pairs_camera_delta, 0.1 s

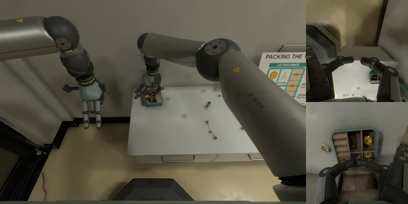R -3 -48 750, 0 64 77, -99 10 -8, 0, tips 0 -10 128, 23 96 135, 0 6 130, -23 93 137. L -226 20 566, 0 63 78, 1 -78 63, 14, tips 0 17 129, 23 -103 129, 0 -15 131, -23 -103 129. Base. Head 0 50. Camera 580, 0 -64 -77

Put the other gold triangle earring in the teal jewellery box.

R: position x=+0 y=+3 z=+4 thumb thumb_x=+0 thumb_y=+1 thumb_z=+0 index index_x=+0 index_y=-1 index_z=+1 middle middle_x=+0 middle_y=-2 middle_z=-1 ring ring_x=+0 ring_y=+1 ring_z=-1 | L: position x=+0 y=+0 z=+0 rotation rx=+0.0 ry=-0.1 rz=+0.1 grip=-1 thumb thumb_x=+0 thumb_y=+0 thumb_z=-1 index index_x=+0 index_y=+0 index_z=+0 middle middle_x=+0 middle_y=+0 middle_z=+0 ring ring_x=+0 ring_y=+0 ring_z=+0 | base forward=+0 left=+0 turn_left=+0.0 | head pan=-0.1 tilt=+0.0
